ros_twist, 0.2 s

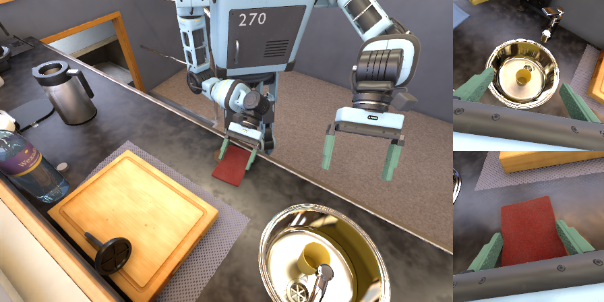R 443 -174 840, 63 -47 -61, -60 -80 0, 89. L 672 32 1063, 65 -28 -71, -41 -91 -1, 110. Camera 894 -286 1451, -63 12 -77, 18 98 0

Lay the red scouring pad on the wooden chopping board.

right_twist: {linear: {x: 0.072, y: 0.068, z: 0.001}, angular: {x: 0.00, y: 0.00, z: 0.00}}
right_gripper: {position: 0.089}
left_twist: {linear: {x: 0.000, y: 0.000, z: 0.000}, angular: {x: 0.00, y: 0.00, z: 0.00}}
left_gripper: {position: 0.110}
